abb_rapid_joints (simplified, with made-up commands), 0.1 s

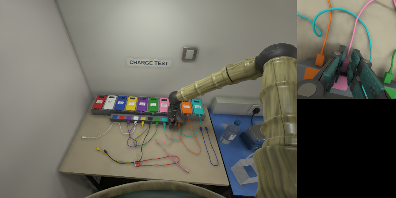R joints 101 40 37 98 -76 -47 61, 669 -291 842, -15 3 -99, 26 96 -1, 14. Torso joints 824. Base. Camera 126 -15 1675, 70 -14 -70, -19 -98 0
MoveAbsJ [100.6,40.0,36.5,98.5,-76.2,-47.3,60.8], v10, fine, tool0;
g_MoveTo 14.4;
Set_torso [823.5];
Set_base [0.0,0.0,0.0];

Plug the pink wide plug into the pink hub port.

MoveAbsJ [100.7,40.3,36.7,99.1,-79.4,-46.3,63.3], v60, fine, tool0;
g_MoveTo 0.0;
Set_torso [824.7];
Set_base [0.2,0.0,0.0];
